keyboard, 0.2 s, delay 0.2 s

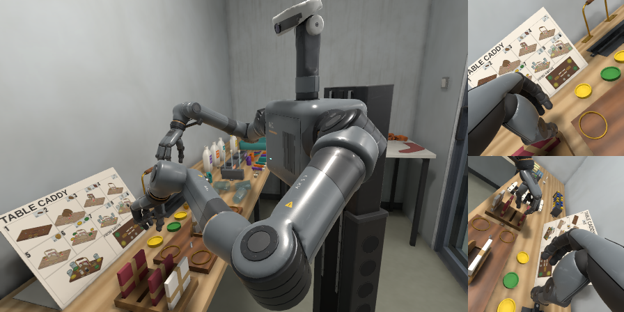R -261 270 919, 0 100 0, -51 0 -86, 50, tips 17 14 124, 27 80 125, 6 81 125, -16 80 121. L -269 378 630, -3 99 11, 89 8 -44, 24, tips 17 -27 124, 25 -67 125, 6 -67 125, -13 -40 66. Base. Camera 545, -2 27 96, 100 6 0

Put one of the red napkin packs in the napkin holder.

L> a17 f10 s26 k1 q1 j2
